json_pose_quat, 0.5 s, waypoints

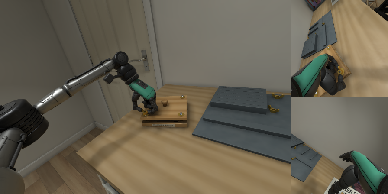R 449 -341 338, 43 0 -90, 90 0 43, 96, tips 15 -12 123, 21 106 124, 4 106 125, -13 107 122, -28 104 102. L 541 383 54, -5 21 -98, -28 94 22, 10, tips 18 -29 106, 18 -64 108, 6 -44 74, -10 -40 66, -22 -39 60. Base. Head 39 11. Camera 216 58 334, 67 62 -42, 60 -78 -19
{"right": {"position": [0.449, -0.341, 0.338], "rotation": [0.155, 0.692, 0.689, 0.153], "gripper": 0.096, "thumb": [0.015, -0.012, 0.123], "index": [0.021, 0.106, 0.124], "middle": [0.004, 0.106, 0.125], "ring": [-0.013, 0.107, 0.122], "little": [-0.028, 0.104, 0.102]}, "left": {"position": [0.541, 0.383, 0.054], "rotation": [0.010, 0.144, -0.984, -0.109], "gripper": 0.010, "thumb": [0.018, -0.029, 0.106], "index": [0.018, -0.064, 0.108], "middle": [0.006, -0.044, 0.074], "ring": [-0.010, -0.040, 0.066], "little": [-0.022, -0.039, 0.060]}, "base": [0.000, 0.000, 0.000], "head": [0.680, 0.193]}

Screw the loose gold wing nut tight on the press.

{"left": {"position": [0.542, 0.382, 0.065], "rotation": [0.005, 0.069, -0.992, -0.107], "thumb": [0.016, -0.029, 0.106], "index": [0.018, -0.063, 0.108], "ring": [-0.010, -0.041, 0.065], "little": [-0.021, -0.039, 0.060]}, "head": [0.679, 0.193]}
